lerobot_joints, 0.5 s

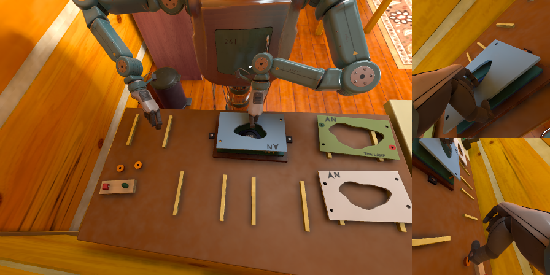R joints 24 95 -47 133 23 -19 32, 416 -325 138, 45 -10 -89, 65 72 25, 32, tips 16 14 109, 16 80 109, 6 44 74. L joints 65 25 -99 134 20 -104 105, 325 51 59, 0 -2 -100, -100 0 0, 25, tips 16 -20 107, 16 -74 107, 6 -45 63. Torso joints 376. Base. Camera 745 -11 722, -44 -16 -89, -11 99 -12
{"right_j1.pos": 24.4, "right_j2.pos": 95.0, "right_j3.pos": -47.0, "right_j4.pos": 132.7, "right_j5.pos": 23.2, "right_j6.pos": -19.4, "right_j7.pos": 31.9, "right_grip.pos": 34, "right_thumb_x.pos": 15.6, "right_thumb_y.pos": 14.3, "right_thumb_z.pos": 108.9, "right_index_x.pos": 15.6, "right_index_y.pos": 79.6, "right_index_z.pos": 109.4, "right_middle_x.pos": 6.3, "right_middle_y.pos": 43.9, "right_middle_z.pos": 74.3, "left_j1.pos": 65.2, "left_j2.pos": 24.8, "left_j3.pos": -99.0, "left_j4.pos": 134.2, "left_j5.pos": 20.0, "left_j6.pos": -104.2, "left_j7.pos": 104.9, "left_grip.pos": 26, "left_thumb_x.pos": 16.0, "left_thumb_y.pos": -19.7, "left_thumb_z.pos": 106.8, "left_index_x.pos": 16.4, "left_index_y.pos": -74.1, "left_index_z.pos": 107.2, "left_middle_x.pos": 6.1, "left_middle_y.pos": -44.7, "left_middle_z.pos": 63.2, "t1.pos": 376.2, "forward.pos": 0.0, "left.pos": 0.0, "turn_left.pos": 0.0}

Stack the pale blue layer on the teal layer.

{"right_j1.pos": 24.4, "right_j2.pos": 95.0, "right_j3.pos": -47.0, "right_j4.pos": 132.7, "right_j5.pos": 23.1, "right_j6.pos": -19.4, "right_j7.pos": 32.0, "right_grip.pos": 34, "right_thumb_x.pos": 15.5, "right_thumb_y.pos": 14.1, "right_thumb_z.pos": 108.9, "right_index_x.pos": 15.9, "right_index_y.pos": 79.6, "right_index_z.pos": 109.0, "right_middle_x.pos": 6.3, "right_middle_y.pos": 43.9, "right_middle_z.pos": 74.4, "left_j1.pos": 64.8, "left_j2.pos": 24.5, "left_j3.pos": -99.4, "left_j4.pos": 133.7, "left_j5.pos": 19.3, "left_j6.pos": -103.9, "left_j7.pos": 105.0, "left_grip.pos": 10, "left_thumb_x.pos": 17.0, "left_thumb_y.pos": -33.8, "left_thumb_z.pos": 102.9, "left_index_x.pos": 18.3, "left_index_y.pos": -60.4, "left_index_z.pos": 102.4, "left_middle_x.pos": 6.1, "left_middle_y.pos": -44.8, "left_middle_z.pos": 63.2, "t1.pos": 376.2, "forward.pos": 0.1, "left.pos": 0.0, "turn_left.pos": 0.0}
